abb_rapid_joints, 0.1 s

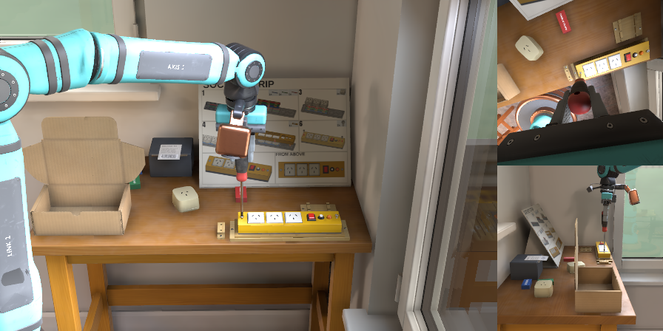R joints 10 -1 106 2 73 134, 635 -92 215, 4 3 -100, 58 -81 0, 31. Base. Camera -410 -989 918, 68 57 -47, 64 -77 0
MoveAbsJ [9.8,-1.5,106.2,1.9,73.3,134.1], vmax, fine, tool0;
g_MoveTo 30.9;
Set_base [0.0,0.0,0.0];

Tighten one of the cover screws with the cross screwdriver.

MoveAbsJ [9.3,-1.5,106.0,0.6,73.4,163.0], vmax, fine, tool0;
g_MoveTo 21.7;
Set_base [0.0,0.1,0.0];
